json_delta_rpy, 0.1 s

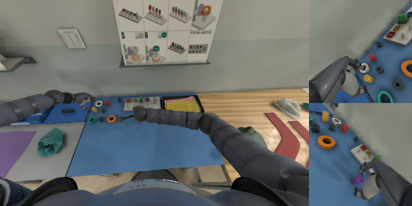R 482 113 36, -1 0 -100, 95 33 -1, 46, tips 15 16 124, 24 77 125, 6 77 125, -10 40 66, -21 39 60. L 550 443 90, 0 0 -100, -98 19 0, 46, tips 15 -16 124, 24 -77 125, 6 -77 125, -10 -40 66, -21 -39 59. Base. Head 0 52. Camera 125 0 657, 62 0 -79, 0 -100 0

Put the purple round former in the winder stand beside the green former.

{}
